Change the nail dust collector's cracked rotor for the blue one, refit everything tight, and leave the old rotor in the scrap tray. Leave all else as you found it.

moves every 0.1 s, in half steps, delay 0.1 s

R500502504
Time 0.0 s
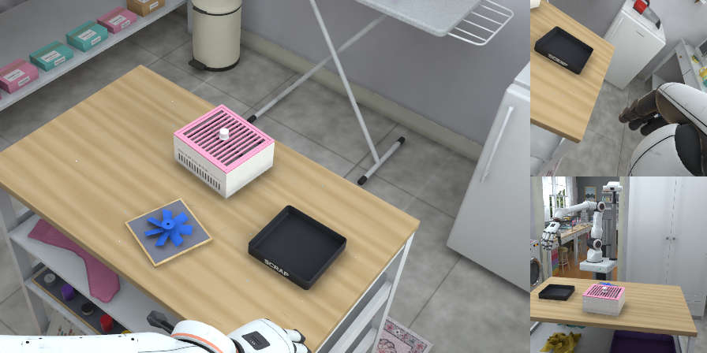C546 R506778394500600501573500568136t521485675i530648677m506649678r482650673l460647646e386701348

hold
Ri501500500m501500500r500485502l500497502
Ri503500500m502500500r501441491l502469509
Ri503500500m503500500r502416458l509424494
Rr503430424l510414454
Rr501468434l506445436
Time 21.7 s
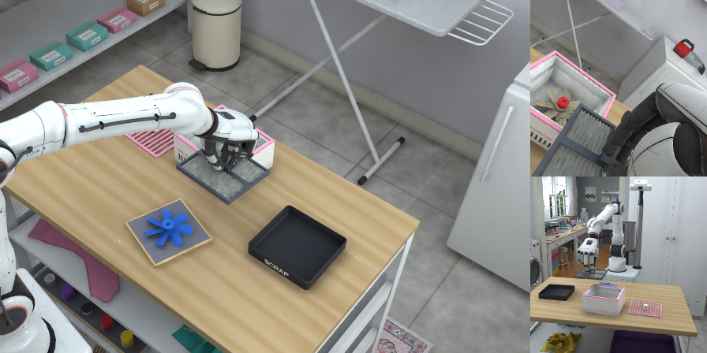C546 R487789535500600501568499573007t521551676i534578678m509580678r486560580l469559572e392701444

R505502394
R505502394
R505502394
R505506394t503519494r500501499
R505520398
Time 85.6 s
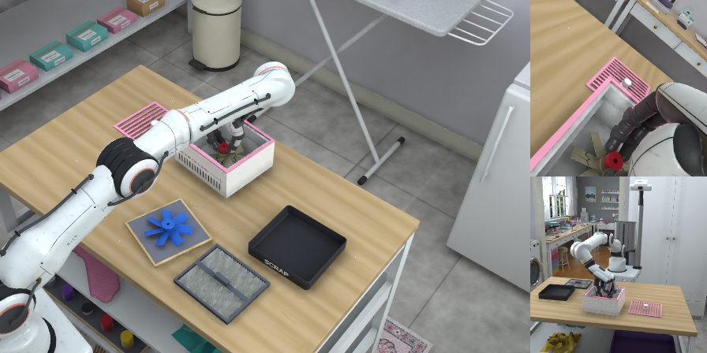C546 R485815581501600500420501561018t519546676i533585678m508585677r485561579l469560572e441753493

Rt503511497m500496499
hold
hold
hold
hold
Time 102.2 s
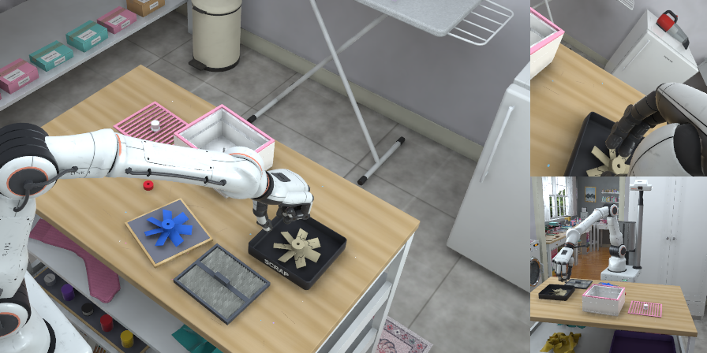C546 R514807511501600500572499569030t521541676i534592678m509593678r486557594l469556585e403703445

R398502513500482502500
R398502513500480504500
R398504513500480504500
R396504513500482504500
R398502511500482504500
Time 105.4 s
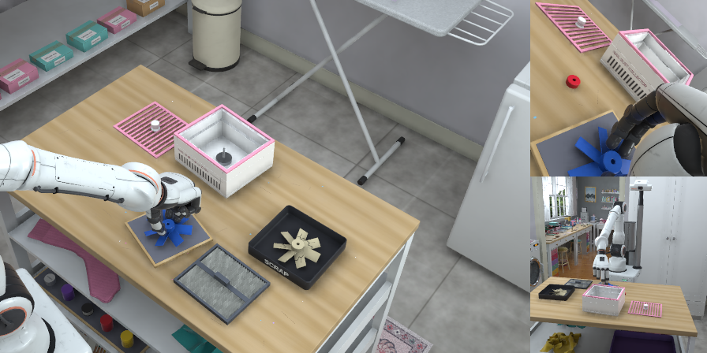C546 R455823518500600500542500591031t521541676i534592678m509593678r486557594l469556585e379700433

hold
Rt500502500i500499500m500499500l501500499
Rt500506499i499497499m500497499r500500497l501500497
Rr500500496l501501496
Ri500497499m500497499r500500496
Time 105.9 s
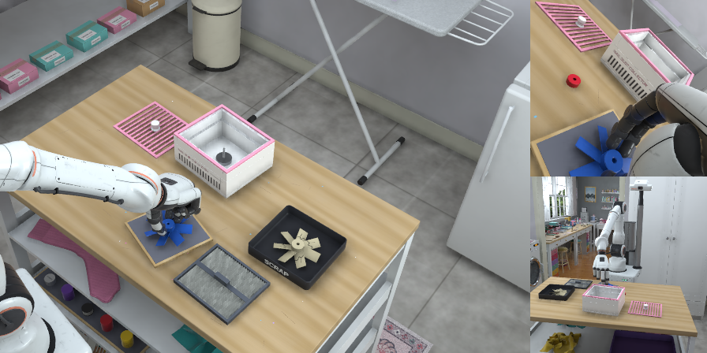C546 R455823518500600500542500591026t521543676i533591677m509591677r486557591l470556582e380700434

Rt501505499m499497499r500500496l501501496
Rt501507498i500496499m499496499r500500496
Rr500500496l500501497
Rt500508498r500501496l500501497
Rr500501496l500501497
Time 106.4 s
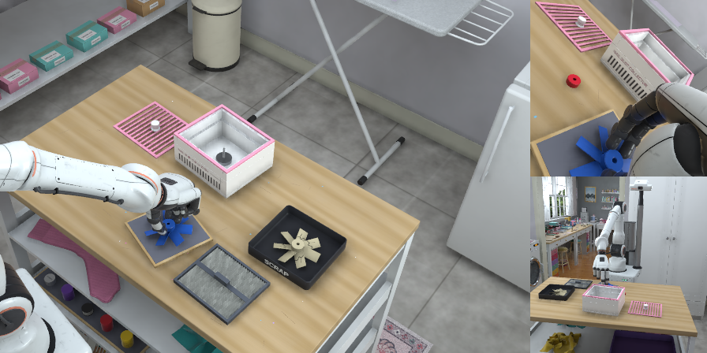C546 R455823518500600500542499591025t522544676i534590677m508590677r486557585l470558577e380700434

Rr499501496l500501497
R500496500m500496499r499501497l500501497
R500484500
R502466498i499496500r500502498l500501498
R502450498500498502500
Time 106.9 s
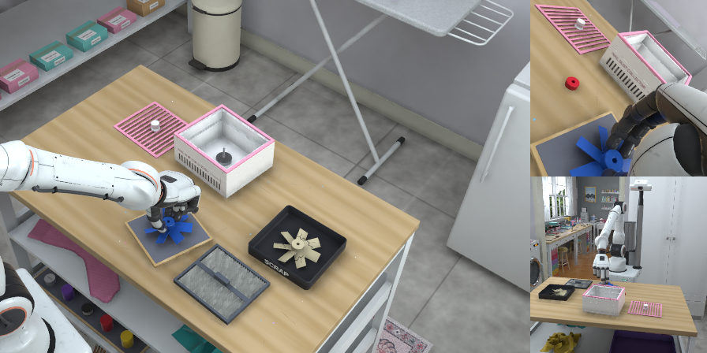C546 R455820519500600501542499591025t521544676i534590677m509590678r486559581l469559573e379700433

R504434504500492502500t501508498i499495499m500495498r500502499
R508418514500486500500t501510498r499502499
R516412530498482500500t501511497i499494498m500494498
R526416550498478502500t501512497
R534432568498476502500t501513497i499493498m500493498
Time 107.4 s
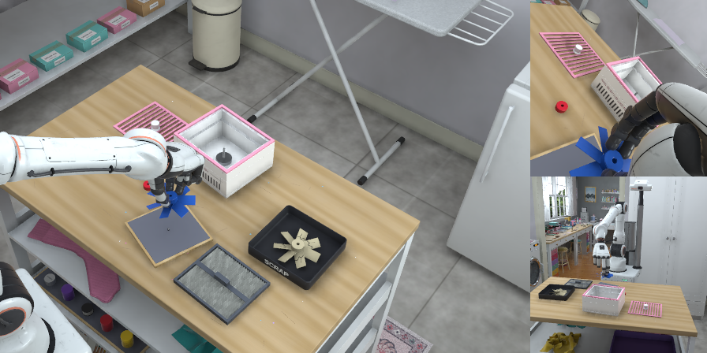C546 R458797525500600500529500596024t521544676i533589678m509590677r485561579l469560572e377700431

R541450582500476502500
R545472590502478502500
R547488596502478500500
R547498596502478500500
R547502596504478500500
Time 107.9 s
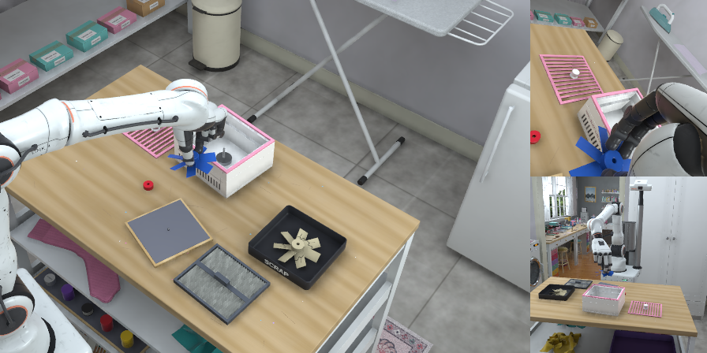C546 R470789550499600499507501600024t521544676i533589678m509589678r485561579l469560572e398703450

R547504596504478500500
R545504596504478500500
R543510590504480498500
R539524580504482498500
R530542562504484500500
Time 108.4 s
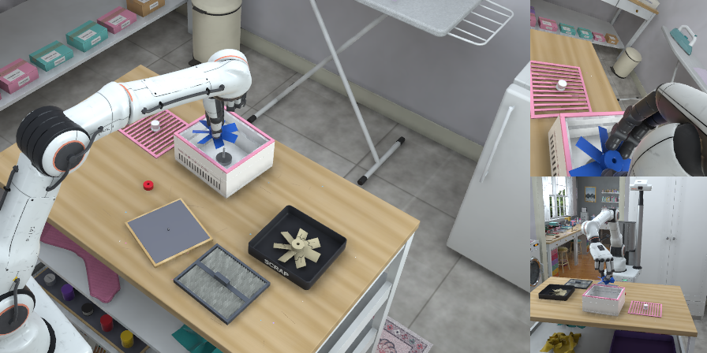C546 R483791575499600499487501599024t521544676i533589678m509589678r485561579l469560572e419716472

R520558542504484500500
R510562522504488498500
R504556508504492498500
R500544502
R500532498502498500500
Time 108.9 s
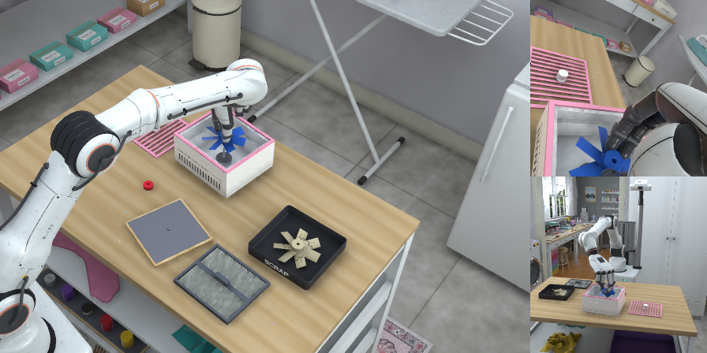C546 R486805582500600500477500597024t521544676i533589678m509589678r485561579l469560572e426724479

R500520498t501511497i499495499m500495498
Rt500508498i499496499m500496498
hold
hold
hold
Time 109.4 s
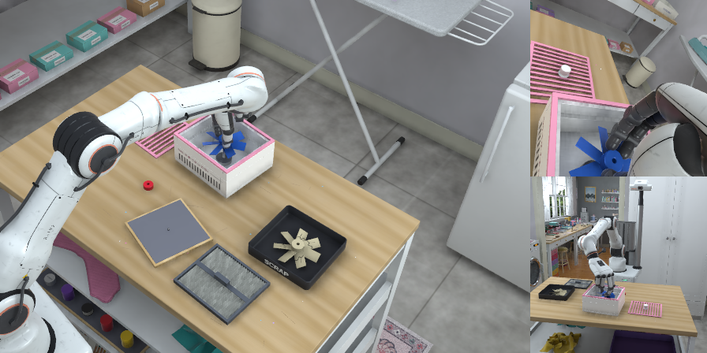C546 R486808582499600500477500597024t521544676i533589678m509590678r485561579l469560572e427725480

hold
R498500496
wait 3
R498502496
R498506494
R498508494
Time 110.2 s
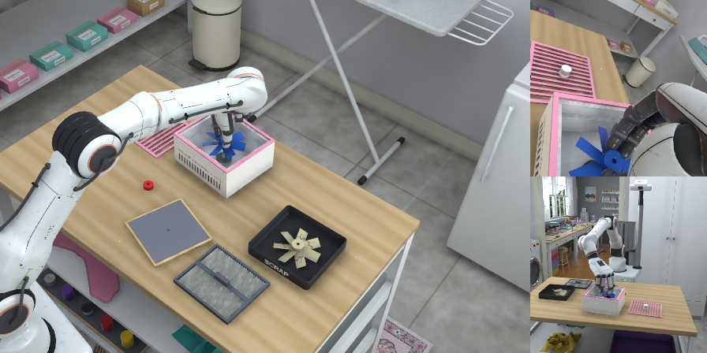C546 R485809582500600500477500597024t521544676i533589678m509590677r485561579l469560572e426725479

R498510496
R500512498
R500512498
R500512498
R498510498
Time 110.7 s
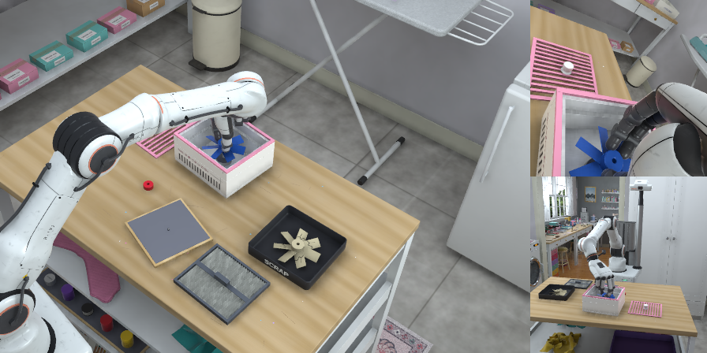C546 R485812581499600500477500597024t521544676i533589678m509590677r485561579l469560572e427725479

R498510498
R498510498
R500512498
R500512498
R498512498
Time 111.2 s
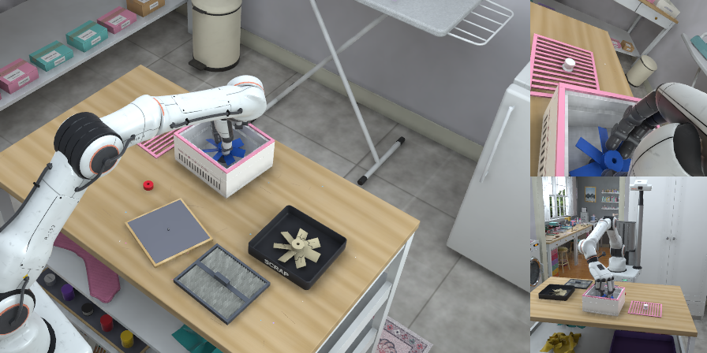C546 R485814581499600500477500597024t521544676i533589678m509590677r485561579l469560572e427726480

R498512498
R500512498
R500512498
R498510498
R498510498
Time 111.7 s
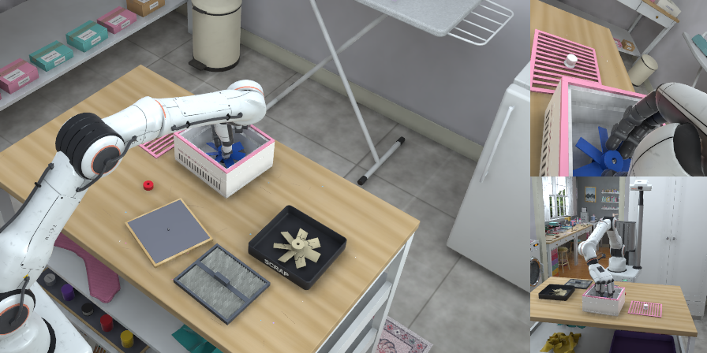C546 R485818581500600500477500597024t521544676i533589678m509589677r485561579l469560572e428726480

R498510498
R498512498
R500508498
hold
Rt501511497i500495499m500496499
Rt501512497i499494499m500495499
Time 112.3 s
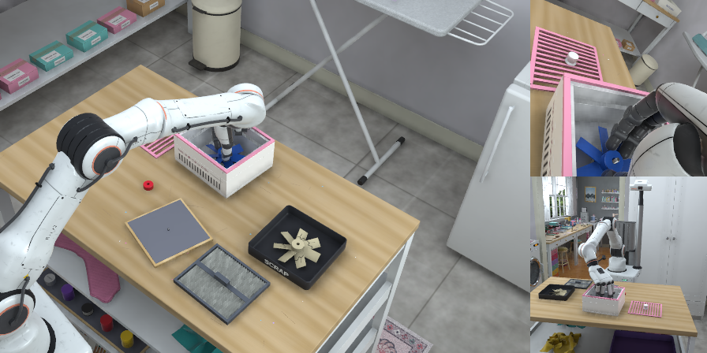C546 R485819581499600500477500597024t521544676i533589678m509589677r485561579l469560572e428727481

Rt502514496i499494498
Rt501510498i499496499m500496499
Rt500503499i500499499m500499499
R498502498t500499500i500501500m500501500
Rt500499500i500502500m500502500
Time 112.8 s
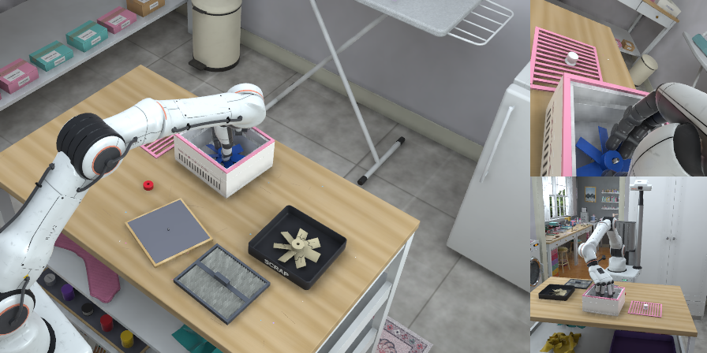C546 R485819581499600500477499597025t521543676i533589678m509589677r485561579l469560572e428727481

R498496496t500498500i500502500m500503500
R500482496t500498500i500503500m500503500
R500466498t500497500i500503500m500503500
R498448498i500503500r500499502l500499502
R494436496500498500500r500499505l501497507
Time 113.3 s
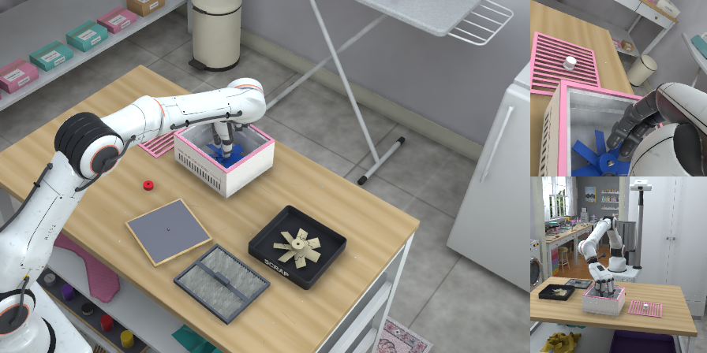C546 R485812581500600500477500597033t521539676i533593678m509594678r485561580l469560573e427725479

R484426490500492500500r500498505l501498505
R468428482500488500500t501499500r500497509l501498507
R450440472500484500500r500499505l500500504
R434458464498480500500r500501505l500500504
R418478455498478502500r500500503l501500502
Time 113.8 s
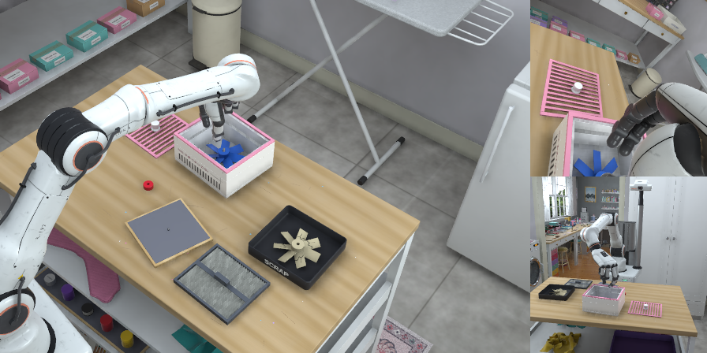C546 R475795576501600501465499594035t521538676i533594678m509594678r486559590l469557581e419717473

R410492451498478502500r500500503l501500502
R408500449498476502500r500499502l501499501
R408502449498476502500r500499502l500499501
R412510451498476502500
R416520455496478502500l501499501
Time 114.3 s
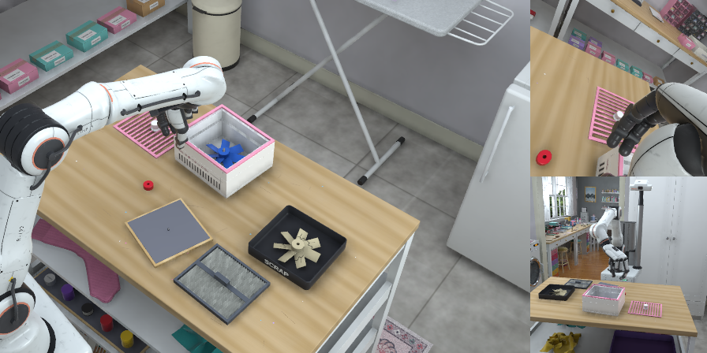C546 R453794564501600501447499585035t521538676i533594678m509594678r486557593l469556584e408709464

R430536464496480504500
R448548472498482504500
R468554482498484502500
R484550490498488502500
R492540494498492502500
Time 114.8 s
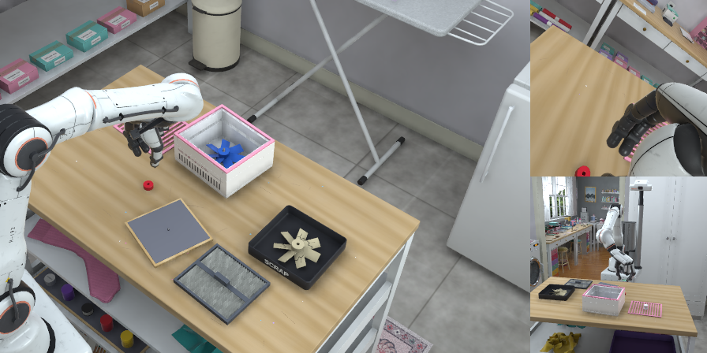C546 R438805557501600500434500575035t521538676i533594678m509594678r486557594l470555585e402706460

R496526494500494502500
R498514496
hold
hold
R500502498
R500512498
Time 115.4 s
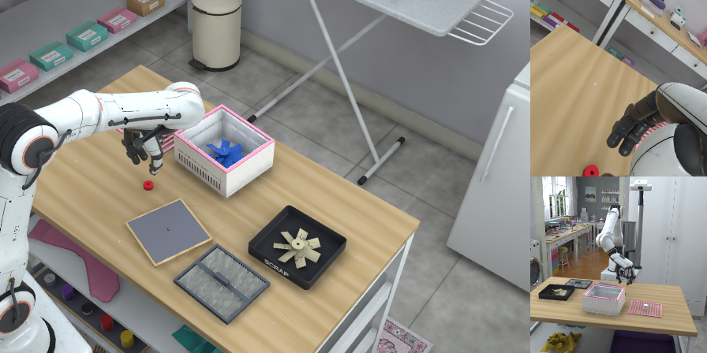C546 R438810556500600500431500572035t521538676i533594678m509594678r486557594l470555585e404707462

R498526498
R498540500
R500548500
R500548498
R498544498
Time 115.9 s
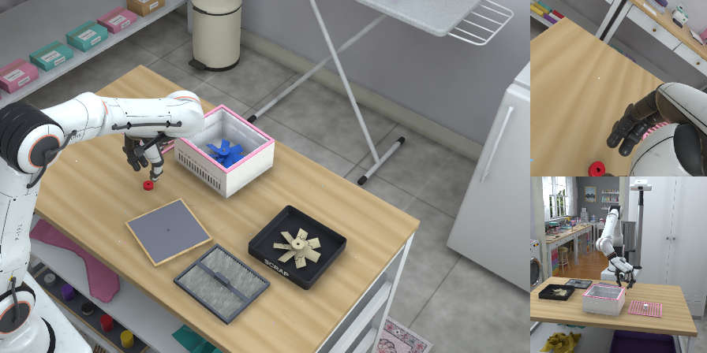C546 R438818557500600500431500573035t521538676i533594678m509594678r486557594l470555585e406708465

R498536498
R500528498
R500522496
R500516496
R500508498
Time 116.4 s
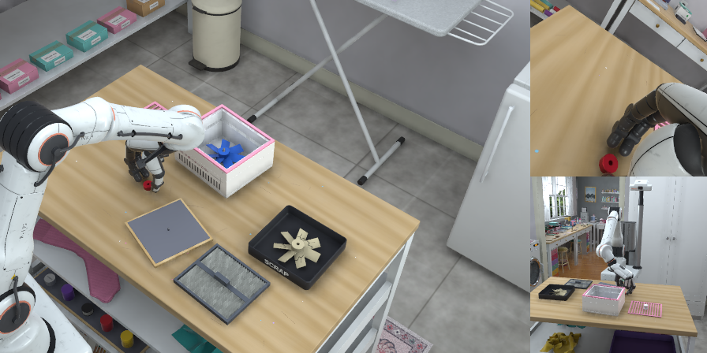C546 R438827557500600500431500573035t521538676i533594678m509594678r486557594l470555585e409710468

hold
hold
Rt500502500i500499500m500498500
Rt500504500i500496500m500496500
Rm500496500
Rt500504500i500496500m500496500
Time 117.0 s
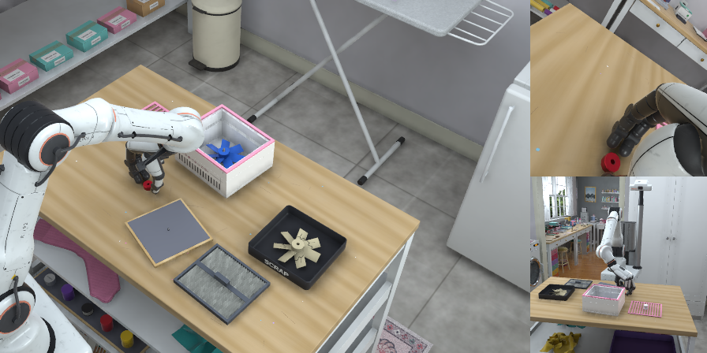C546 R438828557500600500431500573030t522541676i533592678m509592678r486557594l470555585e409710468

Rt500503500i500496500m500496500
Rt500503500i500496500m500496500
Rt500503500i500496500m500496500
Rt500503500i500496500m500496500
Rt500499500i500501500m500495500
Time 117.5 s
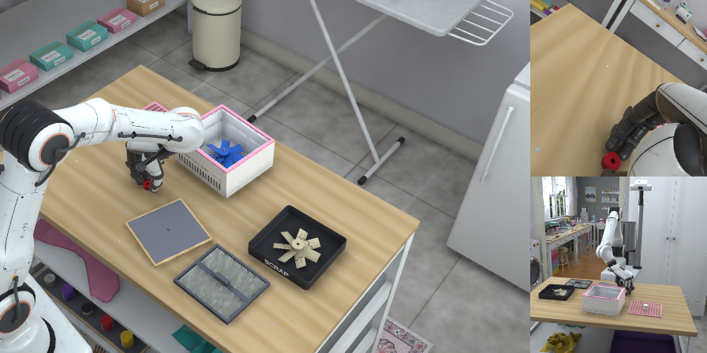C546 R438828557500600500431500573021t522544677i534587678m509586678r486557594l470555585e409710468

Rt500503499i500499499m500499499
Rt500508498i499497499m500499499r500500497l500501498
Rt500510497i499496499m500499498r500500496l501500496
Rt500507498r500500496l501501496
Rt501507498m499496498r500500496l501501496
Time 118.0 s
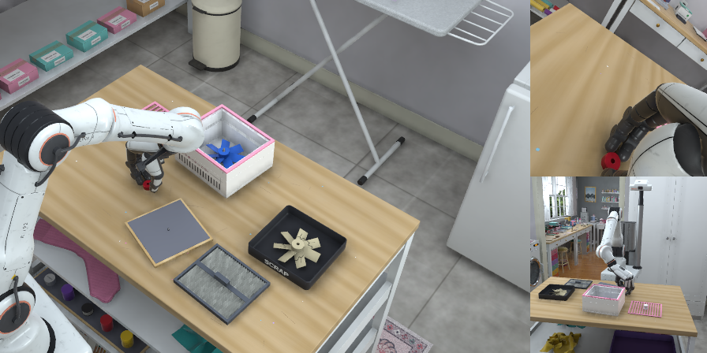C546 R438828557500600500431500573019t521546676i533586678m509585678r486557591l470556582e409710468

Rr500500496l501501496
Rr500501496
Rt501508498i500496499m500497499r500501496l500501497
Rr500501496l500501497
Ri499495499r500501496l500501497
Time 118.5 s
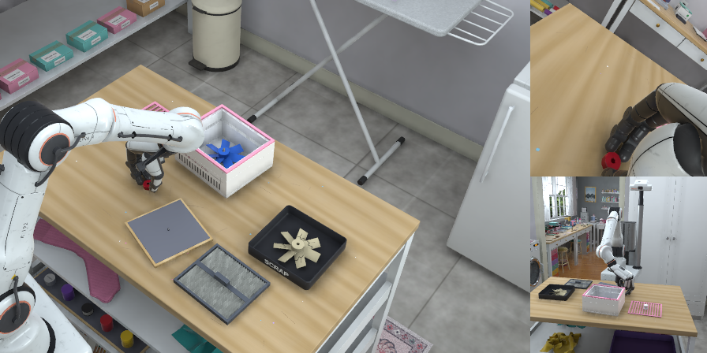C546 R438828557500600500431500573019t522546676i534586678m508585677r486558585l470557576e409710468

Rr500501496l500501497
hold
R500500498t501509498m500496499r499502498l500501498
R500490498
R500476498t501510498i499494498r499502499
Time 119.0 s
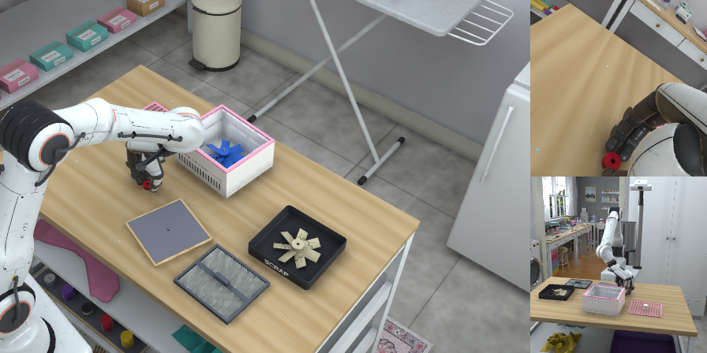C546 R438827557500600500431500573018t522546676i533586678m509585677r486559580l469559572e409710468

R500458498r500502499
R500444498500498500500m500496498
R506428500500496500500t501511497i499494498m500495498
R516416506500496500500
R532412514498496500500m500496499
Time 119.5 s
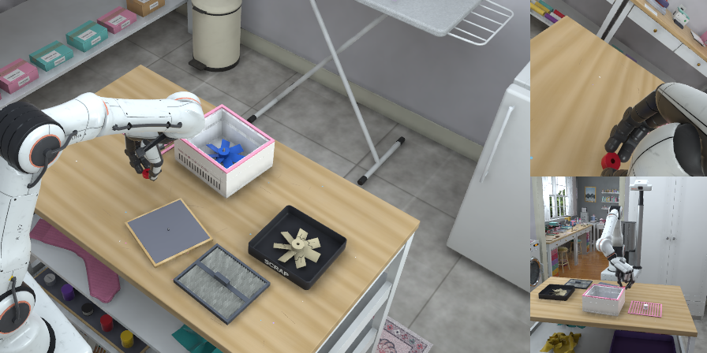C546 R439812557500600501430500571018t521546676i533586678m509584677r486561579l469559572e405708463

R548416522498494500500
R564434530498494502500
R578450539498494502500
R586472543500494500500
R588486545500494500500
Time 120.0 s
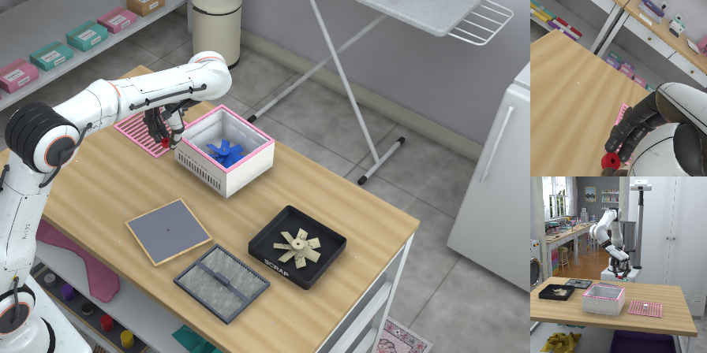C546 R453794564500600500426500568018t521546676i533586678m509584678r486561579l469559572e413713470

R584498541500496500500
R578506539500496498500
R568512532500496498500
R556522526
R548530524502496498500
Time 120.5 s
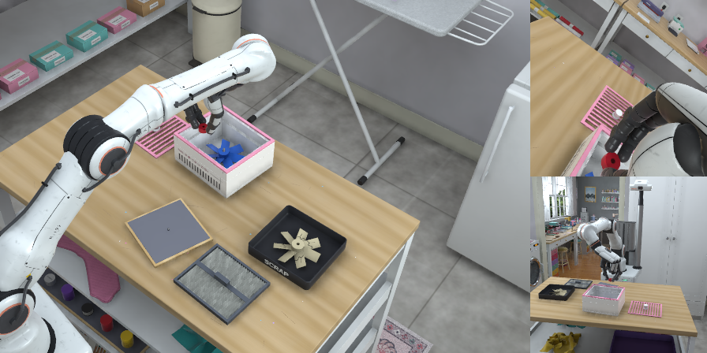C546 R476793576499600499423500564018t521546676i533586678m509584678r486561579l469559572e434738487

R542540520
R532556514500496500500
R522560510
R512556506502498498500
R504542500
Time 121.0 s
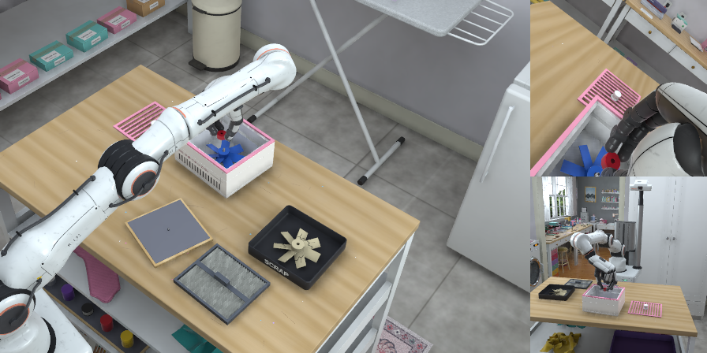C546 R485804581499600499421500561018t521546676i533586678m509584678r486561579l469559572e442756494

R500530496
R500518498500500500500
hold
hold
R498502496
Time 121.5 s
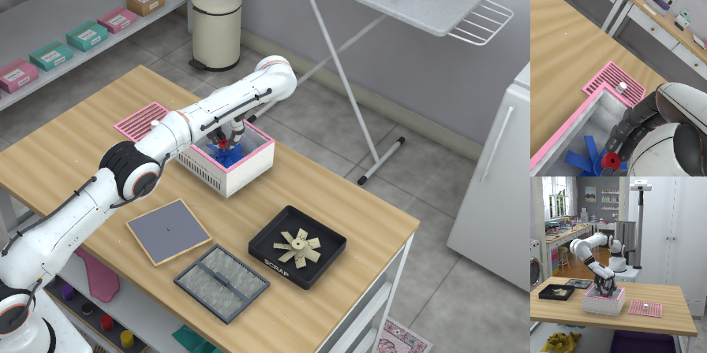C546 R486811582500600500421500561018t521546676i533586678m509584678r486561579l469559572e441756494

hold
hold
R500500498
R500504498
R500510498
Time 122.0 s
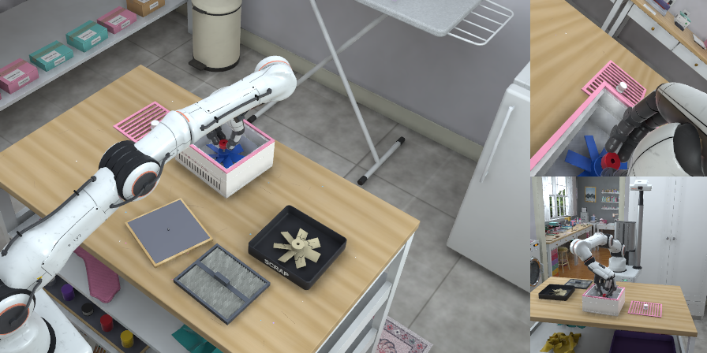C546 R486811582500600500421500561018t521546676i533586678m509584678r486561579l469559572e441756494

R500514498
R498512498
R498512496
R498512496
R500510498
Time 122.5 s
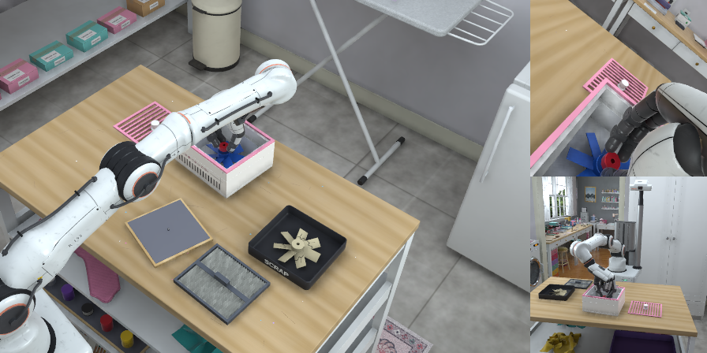C546 R486814582500600500421500561018t521546676i533586678m509584678r486561579l469559572e442756494

R498506498
hold
R498506498
hold
hold
R500506498500516500500
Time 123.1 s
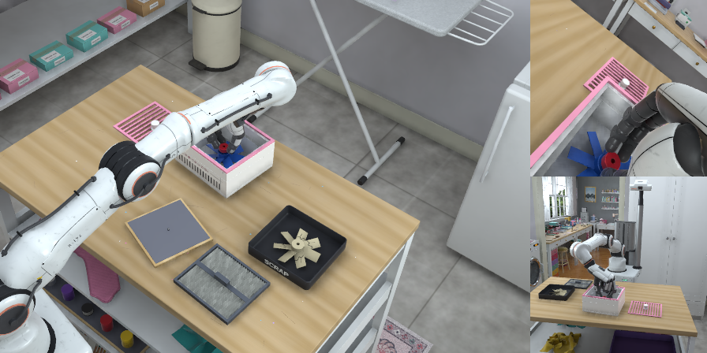C546 R486815582500600500421500561018t522546676i533586678m509584678r486561579l469559572e441755494

R500506496500534500500
R498506496502540498500
R500504498502544498500
R500504498502558498500
R500504498502570498500
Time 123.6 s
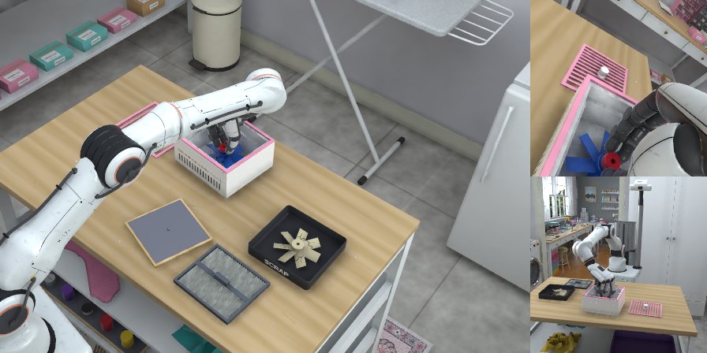C546 R486815582499600499452501588018t521546676i533586678m509584677r486561579l469559572e433735485

R498504496504572498500
R498504498504570496500
R498504498502568496500
R498504498502562496500
R498504498502554496500
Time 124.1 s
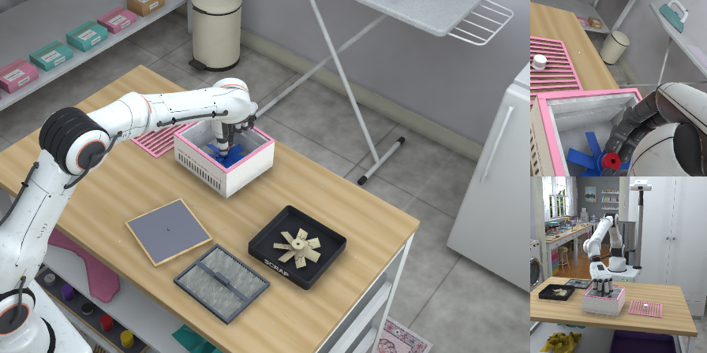C546 R486815581499600500510501599018t521546676i533586678m509584678r486561579l469559572e422721477

R498504498500548498500
R500504500500544498500
R500504500500542496500
R498504500500540496500
R498504500500540498500
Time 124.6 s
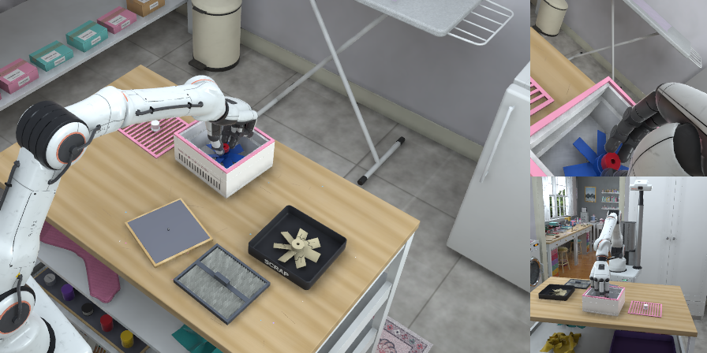C546 R486815581499600500552500585018t521545676i533585677m509584678r486561579l469559572e414715475

R498504500500540498500
R500504500500540498500
R500504500498542498500
R500504500498544498500
R498504500498552498500
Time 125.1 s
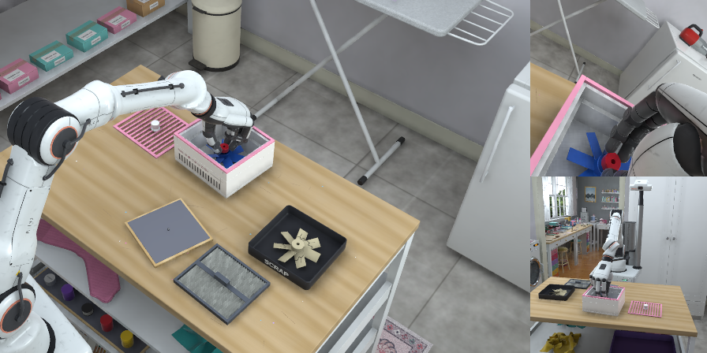C546 R486815581499600500581501559018t520545676i533585677m509584678r486561579l469559572e410715476

R500504500500562498500
R500504500500570498500
R500504500498572498500
R500504500498574498500
R500504500498574498500t504512497
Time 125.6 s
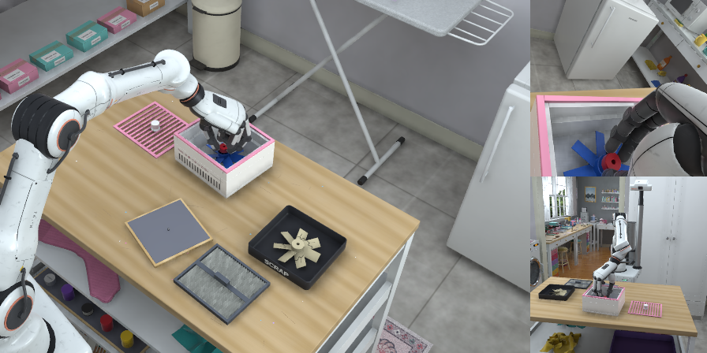C546 R485816581499600501600501493018t520545676i533585677m509584678r486561579l469559572e408722488

R500504500498572498500
R500506500498574500500
R500506500498568500500
R500506500498556500500
R502506498498548502500
